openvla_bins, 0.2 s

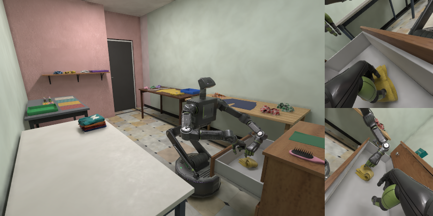R 582 337 1220, 18 93 33, 87 -31 39, 18, tips 15 23 124, 15 70 125, 7 43 74, -9 41 66, -22 39 59. L 782 436 1441, -3 94 34, 90 -12 42, 21, tips 15 -21 124, 15 -72 125, 7 -43 74, -10 -40 66, -21 -39 59. Base. Camera 1370, -2 -96 -27

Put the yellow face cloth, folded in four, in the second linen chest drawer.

128 128 128 128 128 128 48 128 128 128 128 128 128 128 128 128 128 128 128 128 128 128 129 131 129 128 128 128 58 128 128 128 128 128 128 128 128 128 128 128 128 128 128 128 128 128 128
